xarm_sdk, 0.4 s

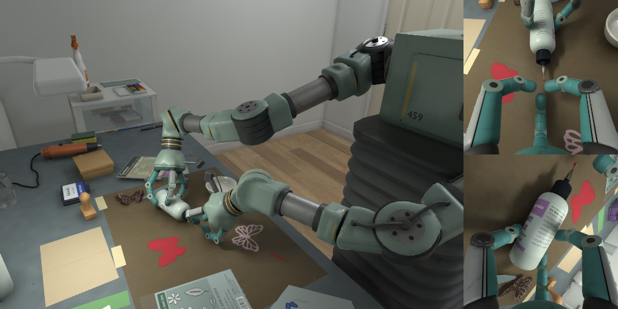R 583 -416 786, 32 45 -84, 84 27 46, 54, tips 0 -41 146, 24 19 144, -27 19 145. L 539 -276 786, 28 -65 -71, -78 -59 23, 15, tips 0 16 133, 14 -8 133, -14 -8 133. Camera 791 353 1325, -43 -78 -45, -88 48 -1
right.set_servo_cartesian([583.1, -415.7, 786.5, 151.0, -16.9, 117.2])
right.set_gripper_position(322)
right.move_thumb(0.0, -40.8, 146.3)
right.move_index(24.2, 19.4, 144.0)
right.move_middle(-26.6, 19.3, 144.8)
left.set_servo_cartesian([538.7, -275.8, 786.3, 162.2, -41.9, -41.0])
left.set_gripper_position(92)
left.move_thumb(0.0, 15.5, 132.7)
left.move_index(13.9, -8.1, 132.7)
left.move_middle(-13.5, -7.6, 132.6)

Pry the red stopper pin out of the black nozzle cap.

right.set_servo_cartesian([583.1, -415.8, 786.6, 151.0, -16.8, 117.2])
right.set_gripper_position(232)
right.move_thumb(0.0, -21.8, 141.5)
right.move_index(20.2, 4.3, 141.5)
right.move_middle(-17.6, 4.1, 140.0)
left.set_servo_cartesian([539.8, -282.6, 782.2, 162.3, -41.9, -41.0])
left.set_gripper_position(91)
left.move_thumb(0.0, 15.6, 133.0)
left.move_index(14.2, -8.0, 133.2)
left.move_middle(-13.4, -7.4, 132.7)
